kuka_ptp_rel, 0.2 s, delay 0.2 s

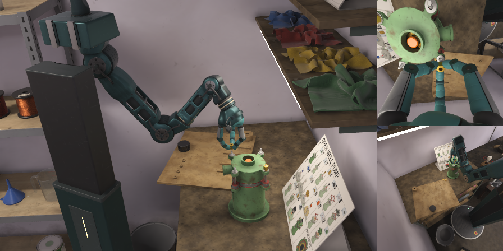R joints 65 28 111 -22 -103 -157, 232 -422 265, 0 0 -100, 19 98 0, 11, tips 0 -12 152, 13 7 152, -12 7 152. Torso joints 814. Base. Camera -928 -946 1041, 75 46 -47, 48 -87 -8

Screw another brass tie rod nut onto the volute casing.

PTP_REL {A1 -0.04, A2 -0.54, A3 -0.29, A4 0.05, A5 0.75, A6 0.35}
GRIP(0.0)
SET_index({index_x 0.0, index_y -1.0, index_z 0.0})
